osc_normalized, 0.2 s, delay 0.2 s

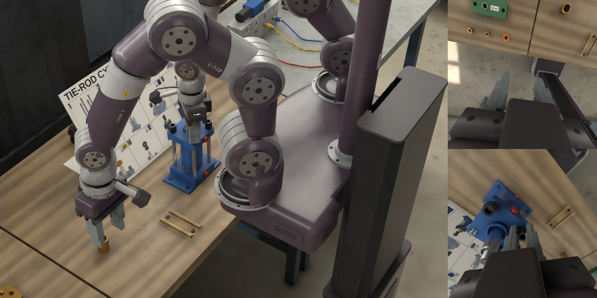R 379 -50 175, 0 0 -100, -79 61 0, 16. L 255 385 303, 0 0 -100, 0 -100 0, 46. Base. Camera -432 974 1321, 42 -60 -67, -82 -57 0

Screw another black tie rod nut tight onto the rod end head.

[0.000, 0.000, 0.000, 0.000, 0.000, 0.006, 0.34, 0.000, 0.000, 0.000, 0.000, 0.000, 0.000, 0.02, 0.000, 0.000, 0.000]
